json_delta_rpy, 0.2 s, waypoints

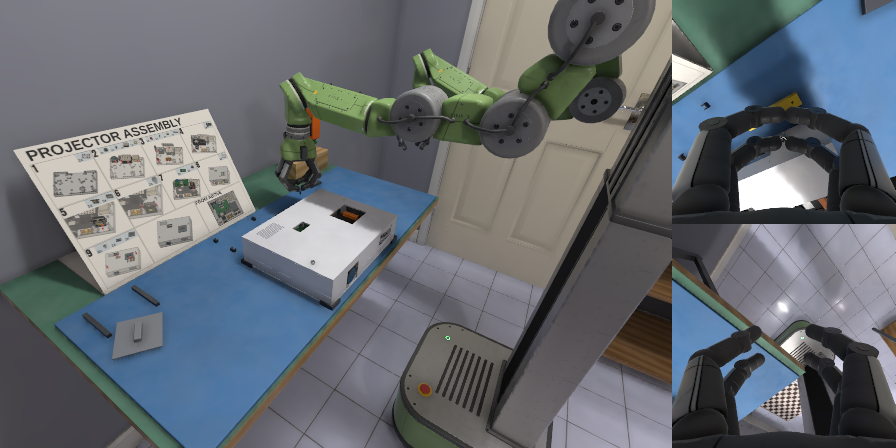R 471 -257 128, -1 0 -100, -70 -72 0, 47, tips 18 -32 147, 18 32 147, -18 31 146, -18 -32 147. L 621 191 81, 1 -1 -100, -52 -85 0, 0, tips 18 8 130, 18 -6 130, -18 -10 132, -18 9 131. Base. Camera 94 865 506, 43 -73 -53, -84 -54 6

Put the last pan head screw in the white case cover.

{"right": {"position": {"x": -0.5, "y": 0.1, "z": 0.2}, "rotation": {"roll": 0.0, "pitch": -0.1, "yaw": 0.0}, "thumb": {"thumb_x": 0.0, "thumb_y": -0.1, "thumb_z": 0.0}, "middle": {"middle_x": 0.0, "middle_y": -0.4, "middle_z": 0.0}, "ring": {"ring_x": 0.0, "ring_y": 0.2, "ring_z": 0.1}}, "left": {"position": {"x": -36.0, "y": -9.2, "z": 18.3}, "rotation": {"roll": 0.0, "pitch": 0.1, "yaw": -4.0}, "thumb": {"thumb_x": 0.0, "thumb_y": -0.4, "thumb_z": -0.3}, "index": {"index_x": 0.0, "index_y": 0.5, "index_z": -0.1}, "middle": {"middle_x": 0.0, "middle_y": 3.8, "middle_z": -1.8}, "ring": {"ring_x": 0.0, "ring_y": -4.0, "ring_z": -1.5}}}
